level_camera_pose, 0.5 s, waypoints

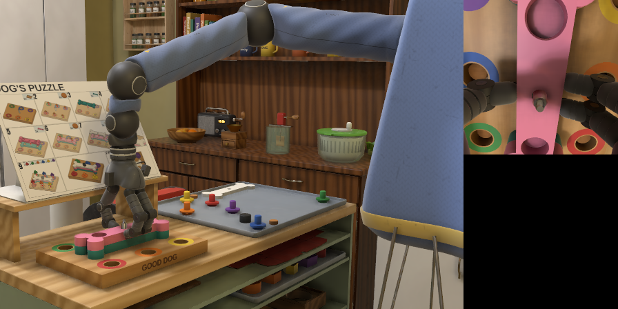R -246 398 1315, 1 100 -1, 78 -1 -62, 40, tips 0 -33 159, 15 30 160, -15 29 160. Base. Camera 1338, 0 15 99, 100 -1 0
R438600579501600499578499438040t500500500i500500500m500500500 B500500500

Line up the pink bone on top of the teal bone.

R438599579501600499578499438052t500494503i500507505m500508504
